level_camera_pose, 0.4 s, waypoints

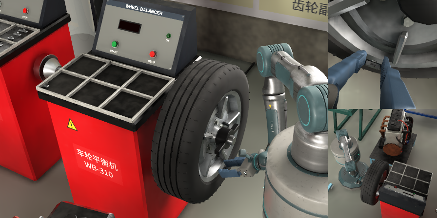R 160 1373 1414, -70 51 50, 52 -11 85, 41. Camera 1833, -4 61 79, 100 7 0
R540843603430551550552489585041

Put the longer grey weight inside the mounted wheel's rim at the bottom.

R539843604430551550552489585027
